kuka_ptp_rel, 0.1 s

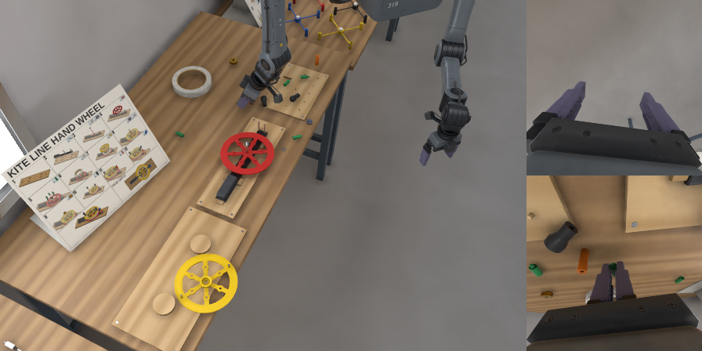R joints -27 131 -51 131 -30 -17 -111, 76 -595 844, -29 -36 -89, 78 -63 0, 11. L joints 16 -10 -31 84 0 -103 32, 462 -18 743, 0 0 -100, 0 100 0, 94. Torso joints 369. Base. Camera 1260 -938 2097, -55 20 -81, 34 94 0

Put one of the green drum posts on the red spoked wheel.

R: PTP_REL {A1 4.16, A2 1.09, A3 -3.60, A4 -2.46, A5 4.36, A6 6.79, A7 -2.07}
R: GRIP(0.0)
